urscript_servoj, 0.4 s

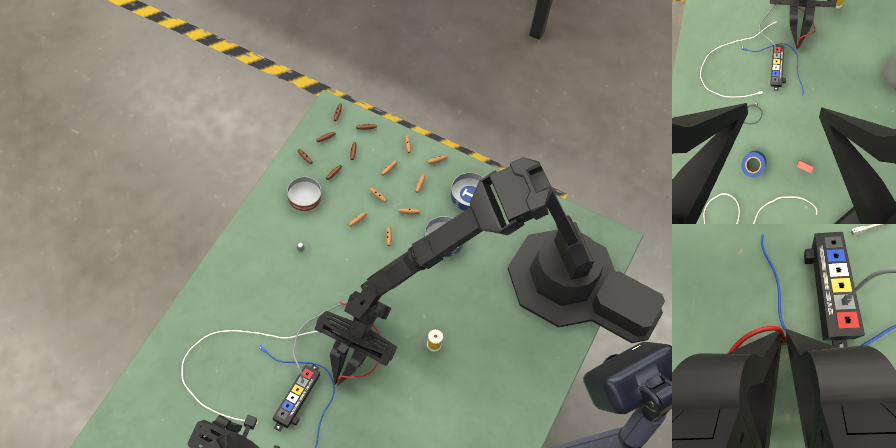R joints 49 23 110 59 31 86, 309 -44 21, -4 63 -77, 100 8 1, 4. L joints 36 -10 107 26 62 122, 319 186 226, 7 -52 -85, -100 -8 -4, 66. Camera -81 549 1842, 28 -41 -87, -84 -55 0
servoj([0.8559, 0.3993, 1.9129, 1.0371, 0.5445, 1.5064]) # right
rq_move(240) # right
servoj([0.6277, -0.1832, 1.8720, 0.4468, 1.0887, 2.1302]) # left
rq_move(0) # left

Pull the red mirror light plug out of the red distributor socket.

servoj([0.8563, 0.4058, 1.9151, 1.0495, 0.5387, 1.4958]) # right
rq_move(255) # right
